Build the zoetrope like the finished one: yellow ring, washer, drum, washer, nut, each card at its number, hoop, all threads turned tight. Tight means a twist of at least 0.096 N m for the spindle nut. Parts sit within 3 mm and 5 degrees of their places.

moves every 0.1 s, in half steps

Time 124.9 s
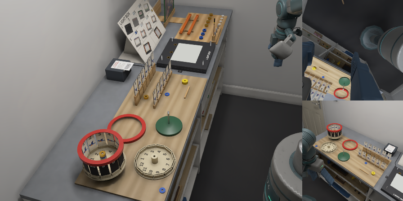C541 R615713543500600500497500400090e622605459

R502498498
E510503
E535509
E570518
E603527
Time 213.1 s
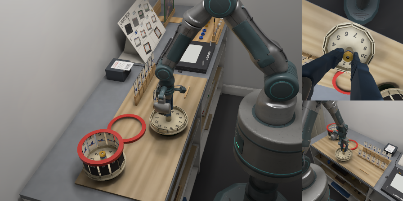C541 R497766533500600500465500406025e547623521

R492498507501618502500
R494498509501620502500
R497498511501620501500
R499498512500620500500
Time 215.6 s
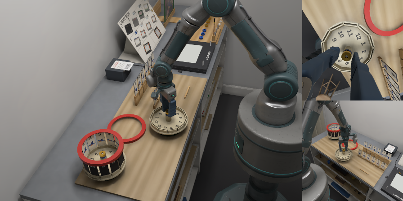C541 R495766539500600500441500581036e547624524

R492498484500382500500
R495498483499382501500
R497498483498382501500
R501498483500380500500
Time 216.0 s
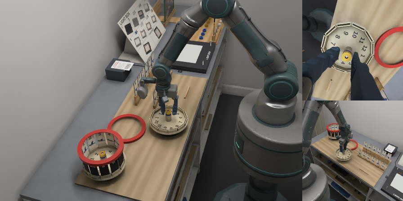C541 R494767536500600500401500512036e546624522

R504496483500380500500
R510498483500380500500
R511498485500380500500
R514498487500380500500
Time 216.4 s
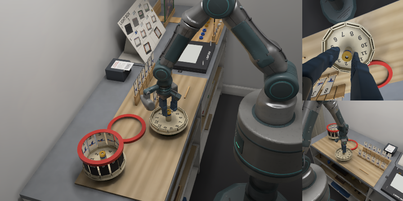C541 R495767533500600500424500435036e546624521

R514496491500380500500
R518496494500382500500
R520498495499382498500
R518498500500380498500
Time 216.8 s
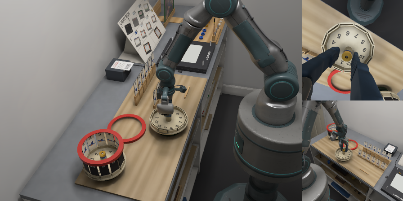C541 R498766532500600500497500400036e548622520

R516498504500380500500
R517498507500380500500
R516498509500380500500
R512498511500380500500
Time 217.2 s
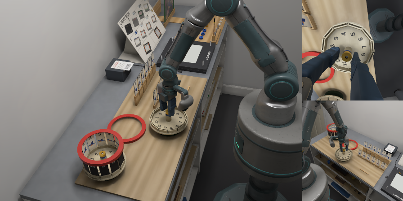C541 R501767533500600500572500431036e549622521

R510498513500382500500
R507498512502392499500
R504496511502408499500
R499496508502432500500
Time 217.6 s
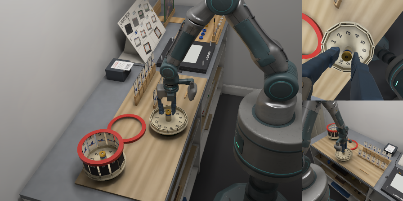C541 R502766536500600500600500498036e550621522

R496498504500456500485
R498498502500478500500
R500498500
hold
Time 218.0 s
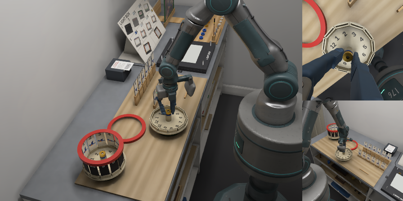C541 R501767536500600500598500519026e549622523

R502498498500502500492
hold
hold
R502498498500500502504
hold
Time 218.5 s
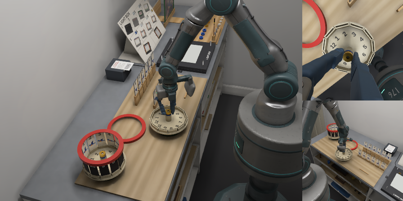C541 R501767536500600500598500519025e549622523

hold
hold
hold
hold
R503496496500516500500
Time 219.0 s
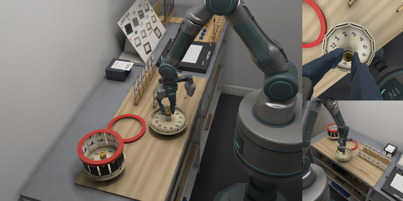C541 R501767536500600500598500518025e549622523

R501496494500536500500
R501498492500564500500
R499498490500588502500
R497498488500606502500
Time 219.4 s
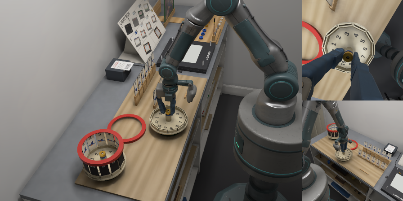C541 R501767535500600500595500470025e549622522

R495498487500612502500
R493498488500614500500
R492496491498614501500
R490498493500614503500
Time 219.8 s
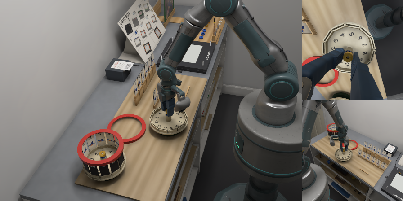C541 R499767533501600500545500411024e548622521

R489498495501614503500
R488498497499614502500
R488498500500616502500
R488498502500616502500
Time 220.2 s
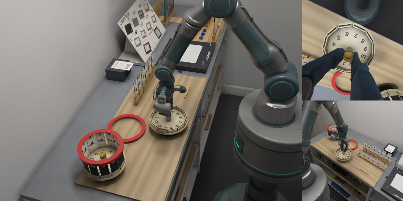C541 R497767533501600500467500405024e547623521

R491500504500614502500
R493500508501614502500
R494500509501614502500
R495500512501614501500
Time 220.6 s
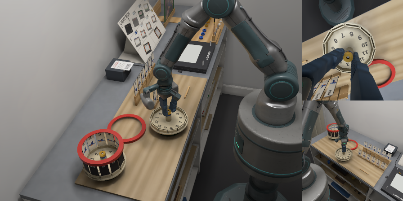C541 R495767534500600499410500457024e546624522

R497500512502612501500
R500500511502604501500
R502500510502590500500
R502500508502566500500
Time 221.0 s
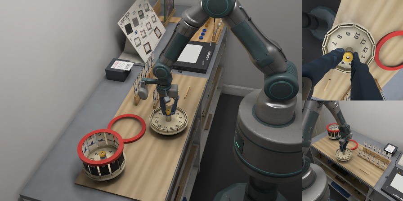C541 R495767536500600500403500523025e546624523

R503500506500542500500
R504498501500522500500
hold
R504498499
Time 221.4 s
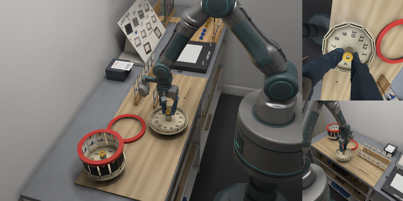C541 R495767537500600500406500535025e546624523

hold
hold
R504498500500514500500
R505498502500528500500
R505498502500534500500
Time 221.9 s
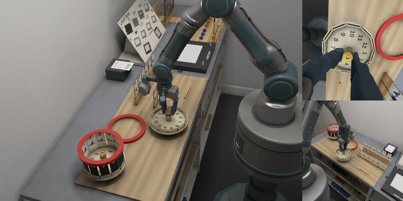C541 R495767537500600500411500546026e547624523

R505498502500530500500
R504498500500518500490
hold
hold
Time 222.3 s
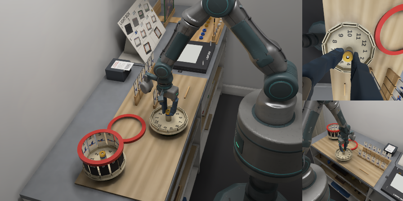C541 R495767537499600500416499555026e547624523

hold
R503498498501502497500
hold
hold
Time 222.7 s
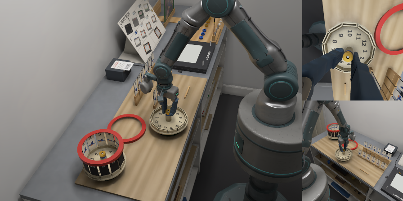C541 R495767537500600500417500555026e547624523

hold
R504498499500514500500
R506498501500528500500
R506498501500534500500
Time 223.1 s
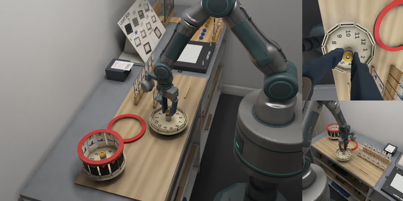C541 R495767538500600500423499564026e547624523

R506498501499528498500
R504498499499518499500
R503498500500508500504
hold
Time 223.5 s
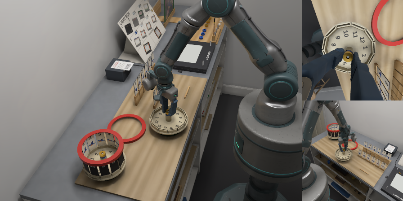C541 R496767538500600500431500572025e547624523

hold
hold
hold
R503498500500514500500
R504498501500526500500
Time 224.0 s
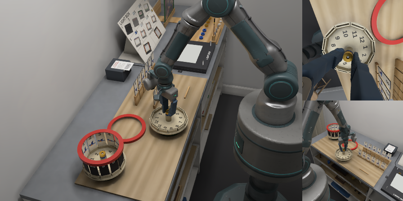C541 R496767538500600500435500576025e547624523

R504498501500532500500
R504498501500528500500
R503498500500518500500
hold
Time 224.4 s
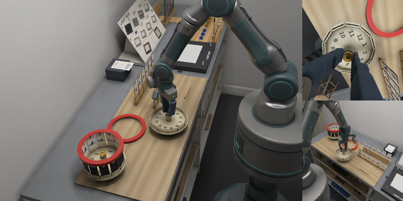C541 R496767538500600500447500585025e547624524

R503498499
hold
hold
R504498500500516500500
R504498500500528500500
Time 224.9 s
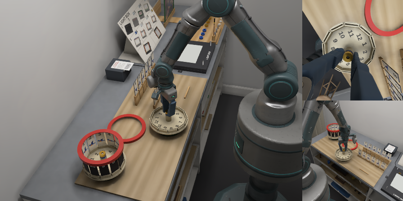C541 R496767538500600500453500588025e547624524

R506498501500534500500
R507498499500530500500
R505498498500520500500
hold
